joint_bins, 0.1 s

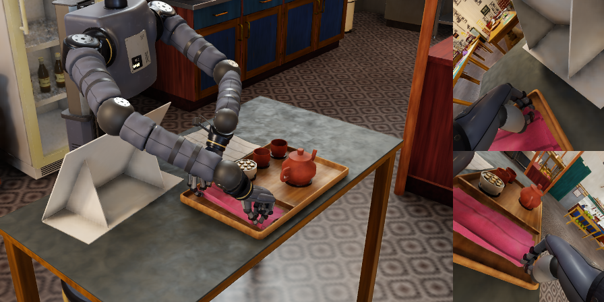R joints 77 43 -102 53 137 -49 -78, 644 -292 832, 5 3 -100, 42 90 5, 0, tips 13 44 122, 24 50 126, 6 57 124, -10 42 58, -22 41 52. L joints 64 -8 -85 63 87 -58 -44, 440 -215 832, 2 3 -100, 29 96 4, 0, tips 16 -43 122, 23 -57 124, 6 -56 124, -10 -42 57, -22 -41 52. Torso joints 702. Base. Camera 1073 -1495 1710, -35 81 -46, 92 40 0

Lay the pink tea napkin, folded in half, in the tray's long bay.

128 128 128 128 128 128 128 41 129 126 128 128 131 128 128 128 128 128 127 131 129 126 130 128 128 128 128 128 128 128 40 128 129 128 128 128 128 128 127 128 128 128 127 128 128 130 128 128 128 128
